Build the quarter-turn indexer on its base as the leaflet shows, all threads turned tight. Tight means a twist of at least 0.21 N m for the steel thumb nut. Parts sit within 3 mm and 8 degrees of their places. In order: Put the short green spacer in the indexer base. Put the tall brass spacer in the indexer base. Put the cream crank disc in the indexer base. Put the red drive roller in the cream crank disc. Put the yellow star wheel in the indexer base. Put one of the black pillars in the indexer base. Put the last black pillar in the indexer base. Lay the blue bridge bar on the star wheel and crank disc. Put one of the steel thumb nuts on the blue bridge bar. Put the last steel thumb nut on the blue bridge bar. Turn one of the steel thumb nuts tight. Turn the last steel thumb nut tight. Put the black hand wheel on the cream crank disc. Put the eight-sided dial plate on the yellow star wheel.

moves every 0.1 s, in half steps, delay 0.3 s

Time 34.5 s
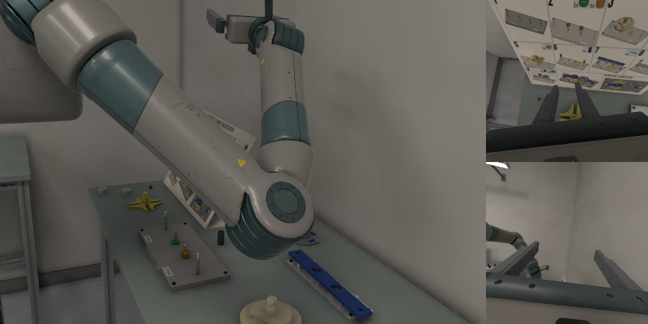C517 R494496523472481594596503529128e507562394 L445607614533591526562500422037e351516632

R560488479516518537500e497474450
R581508481509526538500
R600534483500534541500e493472449
R615564482492540544500e493470446
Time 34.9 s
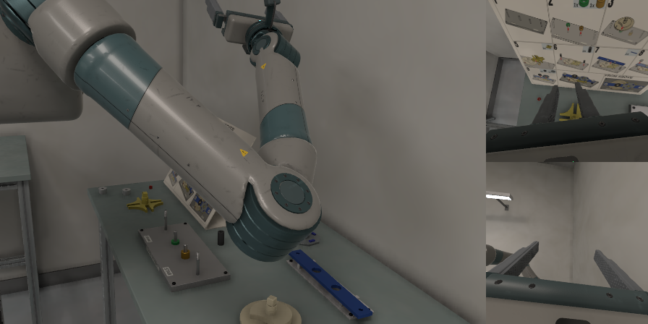C517 R495490519477463590594514531128e508557385 L445607614533591526562500422037e351516632

R624594480480546543500e493464446
R628626473469550543500e493462446
R623654461458552543500e490460446
R612682447449552539500e490460446
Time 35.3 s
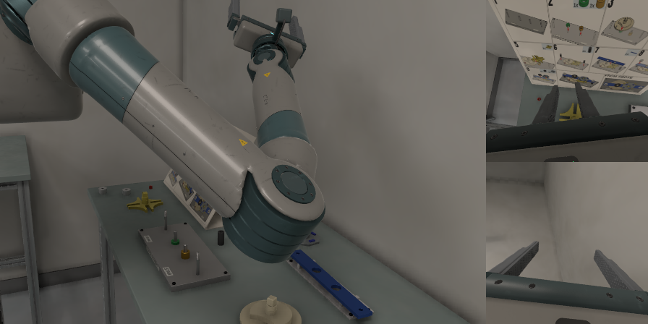C517 R514496516507459591591540511128e506551373 L445607614533591526562500422037e351516632

R596700429439548538500e490458449
R575714410432544536500e490458452
R551716391428540535500e490458454
R526714376424534533500e490460460
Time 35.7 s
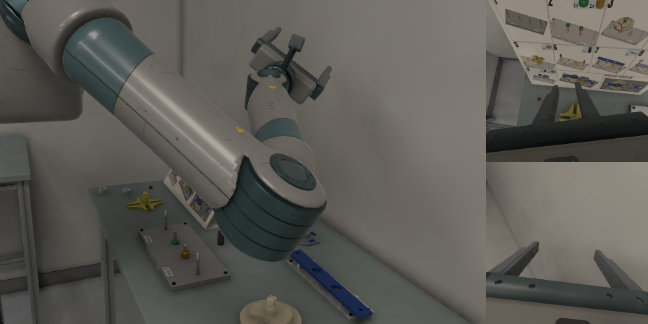C517 R533518511537483591579557478128e504546366 L445606614533591526562500422037e352515632

R504704364424528533500e488464461
R485688355424522533500e490464466
R469670350427516533500e490466469
R456648352431512532500e492468471
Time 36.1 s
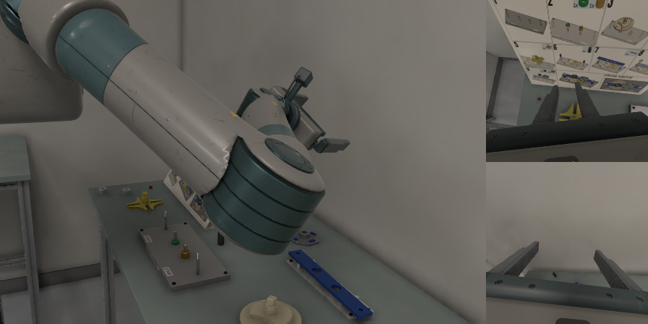C517 R544555495558527577557554438128e502540358 L445606614533591526562500422037e352516632

R448626357438508531500e491474476
R443602367444504528500e491478478
R444580379451502527500
R447562396458500523500
